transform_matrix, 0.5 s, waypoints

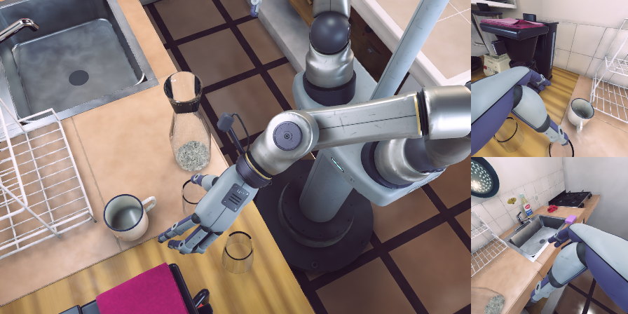R 312 -245 232, 67 28 -69, 31 -95 -7, 106, tips 16 -12 136, 28 115 137, 5 116 138, -18 116 134. L 618 135 172, 43 -45 -78, -74 -68 -1, 106, tips 16 12 136, 28 -115 137, 6 -116 138, -18 -116 134. Camera 681 416 893, -24 -41 -88, -88 47 2
right matrix: 0.670 0.314 0.673 0.312 0.168 -0.947 0.275 -0.245 0.724 -0.072 -0.686 0.232; gripper: 0.106; thumb: 0.016 -0.012 0.136; index: 0.028 0.115 0.137; middle: 0.005 0.116 0.138; ring: -0.018 0.116 0.134
left matrix: 0.526 -0.736 0.427 0.618 -0.580 -0.677 -0.453 0.135 0.623 -0.009 -0.783 0.172; gripper: 0.106; thumb: 0.016 0.012 0.136; index: 0.028 -0.115 0.137; middle: 0.006 -0.116 0.138; ring: -0.018 -0.116 0.134

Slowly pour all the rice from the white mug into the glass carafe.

right matrix: 0.669 0.314 0.673 0.312 0.168 -0.947 0.275 -0.246 0.724 -0.071 -0.686 0.232
left matrix: 0.528 -0.736 0.423 0.610 -0.581 -0.676 -0.453 0.138 0.620 -0.007 -0.785 0.176; index: 0.029 -0.115 0.137; middle: 0.005 -0.116 0.138; ring: -0.018 -0.115 0.134
